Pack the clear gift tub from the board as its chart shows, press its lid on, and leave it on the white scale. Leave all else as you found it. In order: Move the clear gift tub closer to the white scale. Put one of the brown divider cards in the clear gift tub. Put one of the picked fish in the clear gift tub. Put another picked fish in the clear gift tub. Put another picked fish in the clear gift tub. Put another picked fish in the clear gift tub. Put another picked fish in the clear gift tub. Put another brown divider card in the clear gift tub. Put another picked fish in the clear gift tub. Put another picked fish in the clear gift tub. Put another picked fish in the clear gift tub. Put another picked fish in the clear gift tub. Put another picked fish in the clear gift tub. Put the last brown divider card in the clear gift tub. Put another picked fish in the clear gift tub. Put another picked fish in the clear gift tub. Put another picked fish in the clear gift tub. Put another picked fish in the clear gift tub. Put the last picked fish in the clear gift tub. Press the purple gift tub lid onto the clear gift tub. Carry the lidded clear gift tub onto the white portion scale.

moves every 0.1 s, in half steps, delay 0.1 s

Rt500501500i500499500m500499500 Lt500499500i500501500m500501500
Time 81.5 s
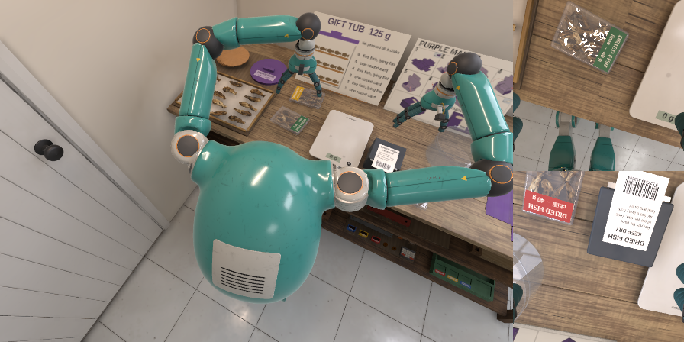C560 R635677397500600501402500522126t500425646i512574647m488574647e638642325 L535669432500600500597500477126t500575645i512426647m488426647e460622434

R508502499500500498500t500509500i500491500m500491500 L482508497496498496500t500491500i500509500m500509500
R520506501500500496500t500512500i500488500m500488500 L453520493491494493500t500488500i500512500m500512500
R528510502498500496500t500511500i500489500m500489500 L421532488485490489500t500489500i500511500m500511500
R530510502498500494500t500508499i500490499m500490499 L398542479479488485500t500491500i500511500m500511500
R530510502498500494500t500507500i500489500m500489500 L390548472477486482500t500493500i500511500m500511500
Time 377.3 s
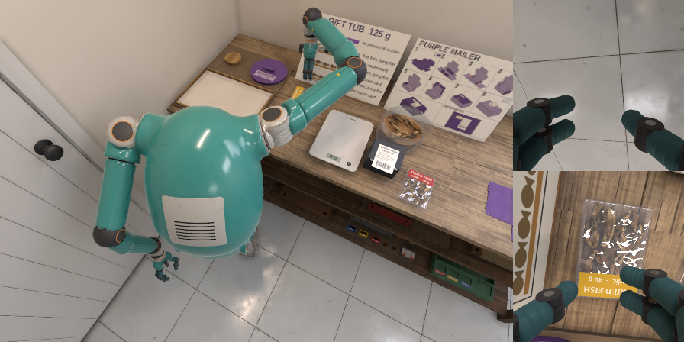C560 R552701496507599488474490404035t500474646i512526647m488526647e576651434 L388835304511595470564517575039t500529646i512472646m488472646e375706313

R400512583510516503500
R400512583510516503500e423506570
R402512581510516503500
R404510581510516503500
R419510568508514501500
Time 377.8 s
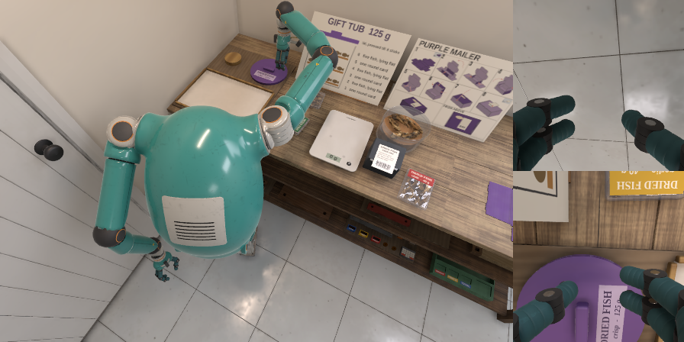C560 R527704516502600495461496408035t500474646i512526647m488526647e555654454 L388835304511595470564517575039t500529646i512472646m488472646e375705313

R439506548506510502500
R468504528504506502500
R489502511
hold
hold
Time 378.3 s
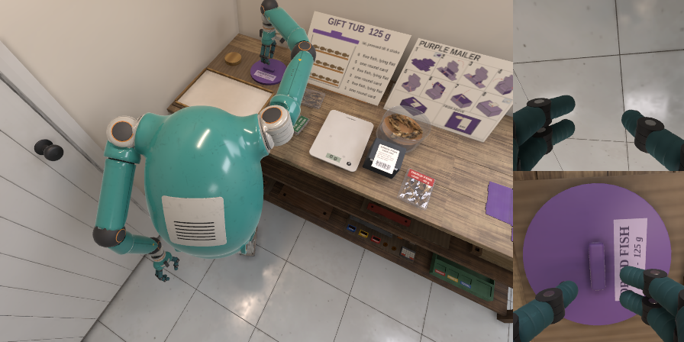C560 R510706530500600499452500412035t500474646i512526647m488526647e539655462 L388835304511595470564516575039t500529646i512472646m488472646e375706313

R500504500t500501500i500499500m500499500
R500524502t500503499i500497499m500498499
R500544504t500506498i500495499m500495499
R500550502500502500500t500501500i500499500m500499500
R500544502t500499501
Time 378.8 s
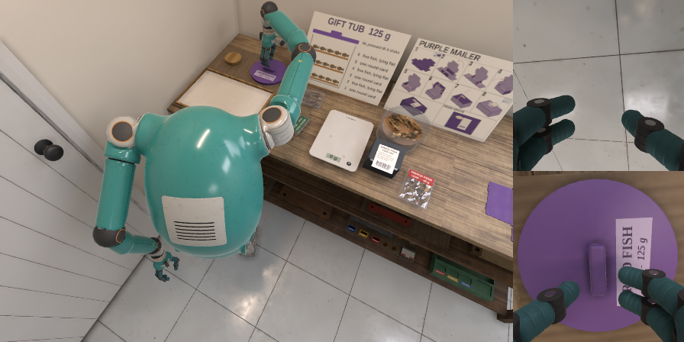C560 R510710530500600500452500412030t500476645i512524646m488524646e540658462 L388835304511595470564516575039t500529646i512472646m488472646e376705313

R500536500
R500530500
R500516500
R500506500
hold
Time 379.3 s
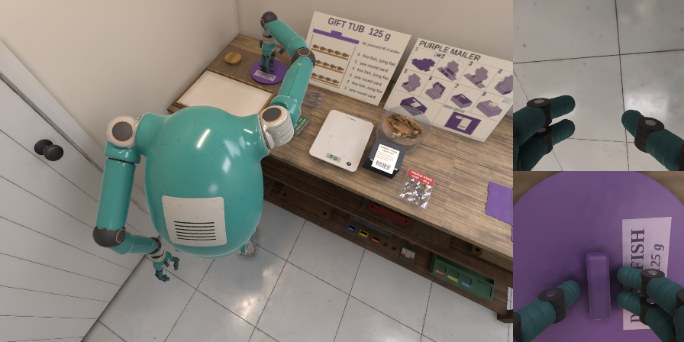C560 R510719530500600500452500413031t500475646i512524647m488524646e540662462 L388835304511595470564517575039t500529646i512472646m488472646e376705313

hold
Rt500506500i500495500m500495500
hold
Rt500506500i500495500
Rt500506500i500495500m500495500
Rt500506500i500495500m500495500
Rt500506500i500495500
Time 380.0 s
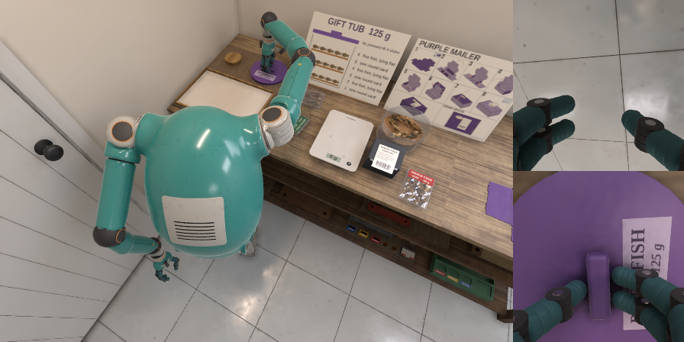C560 R510719530500600500452500413020t500482646i512519647m488519646e540662462 L388835304511595470564516575039t500529646i512472646m488472646e376705313

Rt500501500i500495500m500498500
Rt500506497i500496498m500496498
Rt500516492i500488495m500488495
Rt500525486i500482491m500482492
R500482498t500526486i500480491m500481492
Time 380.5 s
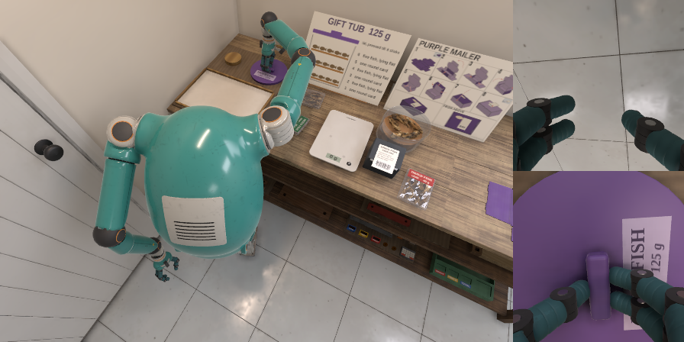C560 R510719530500600500451500413013t500486645i512515646m488516646e540662462 L388835304511595470564517575039t500529646i512472646m488472646e376705313

R498452498m500481492
R501424484
R511412459
R533422435
R554444418
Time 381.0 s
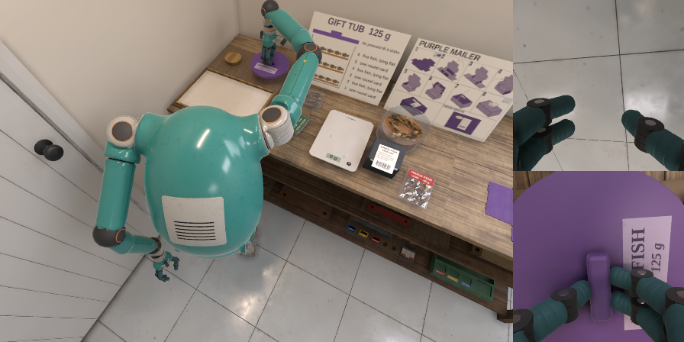C560 R512703525500600501452501412012t500486645i512515646m488516646e544655460 L388835304511595470564516575039t500529646i512472646m488472646e376705313

R572464409
R584476412
R592484419
R599488423
R603492426
